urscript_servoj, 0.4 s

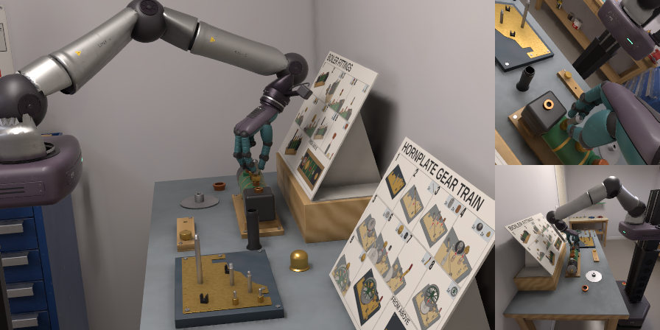R joints -39 68 -42 58 28 103 160, 537 151 142, -1 -2 -100, -93 -38 2, 9, tips 16 34 124, 24 58 126, 6 58 125, -10 43 56, -22 42 51. Torso joints 815. Base. Camera 416 -1392 584, 6 96 -27, 99 -8 -6
servoj([-0.6799, 1.1855, -0.7347, 1.0061, 0.4951, 1.8000, 2.7994])
rq_move(230)
set_thumb([0.016, 0.034, 0.124])
set_index([0.024, 0.058, 0.126])
set_middle([0.006, 0.058, 0.125])
set_ring([-0.010, 0.043, 0.056])
set_little([-0.022, 0.042, 0.051])
set_torso([0.815])
set_base([0.000, 0.000, 0.0000])

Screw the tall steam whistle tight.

servoj([-0.9477, 1.0206, -0.7318, 1.3686, 0.0566, 1.2573, 2.0656])
rq_move(197)
set_thumb([0.015, 0.029, 0.124])
set_index([0.023, 0.065, 0.125])
set_middle([0.006, 0.066, 0.125])
set_ring([-0.010, 0.041, 0.060])
set_little([-0.021, 0.040, 0.058])
set_base([0.000, 0.000, -0.0003])
